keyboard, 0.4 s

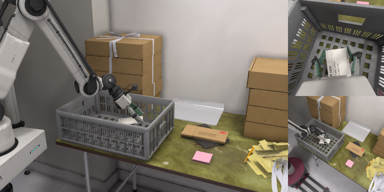R -23 628 1330, 65 76 -1, -1 0 -100, 74. Base. Camera 741, 0 36 93, 100 1 0

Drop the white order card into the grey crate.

> a6 f34 w4 x1
